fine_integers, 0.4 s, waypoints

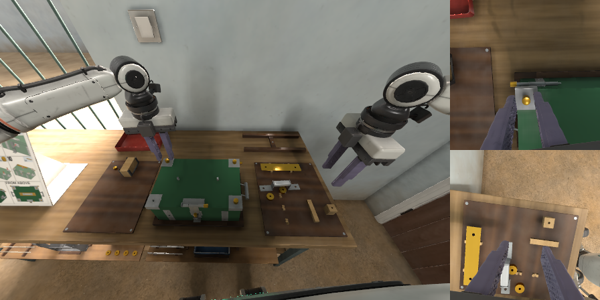R 376 -350 952, 0 0 -100, -99 13 0, 52. L 507 158 942, 1 0 -100, 0 -100 0, 28. Base. Head -6 46. Camera 150 -8 1317, 69 -7 -72, -10 -99 0
37559,-35020,95232,-20740,23573,-51,5152,50734,15817,94176,-31408,-73,-126,2795,0,0,0,-1011,7989

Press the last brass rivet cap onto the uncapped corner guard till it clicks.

37540,-35021,95211,-20741,23573,-51,5152,53014,23210,94558,-31390,-213,14,2796,-24,-1,1,-1010,7989
